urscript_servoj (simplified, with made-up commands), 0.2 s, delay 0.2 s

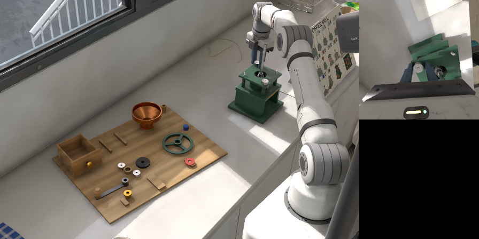R joints 41 61 47 -1 73 -118, 607 -477 179, -3 1 -100, -98 22 3, 33. Torso joints 536. Base. Camera -281 953 1233, 52 -57 -64, -73 -69 2
servoj([0.7137, 1.0722, 0.8248, -0.0100, 1.2735, -2.0618])
rq_move(179)
set_torso([0.536])
set_base([0.000, 0.000, 0.0000])

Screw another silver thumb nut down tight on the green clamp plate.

servoj([0.7134, 1.0713, 0.8291, -0.0069, 1.2717, -2.4783])
rq_move(255)
